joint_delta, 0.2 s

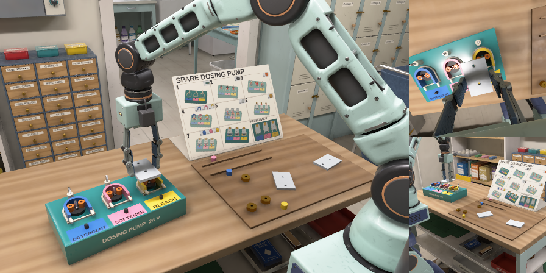R joints -29 39 3 82 -2 60 27, 517 293 160, -1 0 -100, 9 -100 0, 57. Torso joints 344. Base. Camera -208 512 635, 78 -42 -46, -47 -88 3

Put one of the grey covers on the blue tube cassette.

R452560504380495552540490
